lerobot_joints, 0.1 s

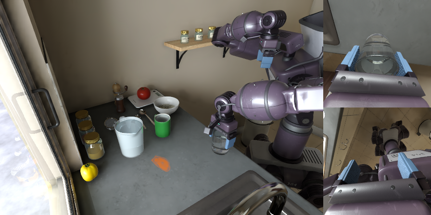R joints 131 15 -46 109 -64 108 -49, 318 140 332, 0 0 -100, 0 -100 0, 94. L joints 52 119 -43 130 105 -66 79, 473 429 88, -1 0 -100, 71 -71 -1, 79. Torso joints 155. Camera 535 1087 619, 24 -82 -51, -97 -26 -4
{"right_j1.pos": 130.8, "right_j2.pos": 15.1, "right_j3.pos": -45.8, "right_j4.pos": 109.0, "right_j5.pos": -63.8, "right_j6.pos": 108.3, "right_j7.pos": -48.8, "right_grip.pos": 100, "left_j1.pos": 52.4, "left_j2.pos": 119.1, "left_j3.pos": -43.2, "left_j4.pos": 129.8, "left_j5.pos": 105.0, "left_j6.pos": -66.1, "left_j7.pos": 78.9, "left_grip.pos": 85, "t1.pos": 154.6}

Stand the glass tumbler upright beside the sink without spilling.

{"right_j1.pos": 130.8, "right_j2.pos": 15.2, "right_j3.pos": -45.8, "right_j4.pos": 109.0, "right_j5.pos": -63.8, "right_j6.pos": 108.3, "right_j7.pos": -48.8, "right_grip.pos": 100, "left_j1.pos": 52.0, "left_j2.pos": 124.1, "left_j3.pos": -46.8, "left_j4.pos": 130.7, "left_j5.pos": 107.0, "left_j6.pos": -61.6, "left_j7.pos": 74.7, "left_grip.pos": 74, "t1.pos": 154.7}
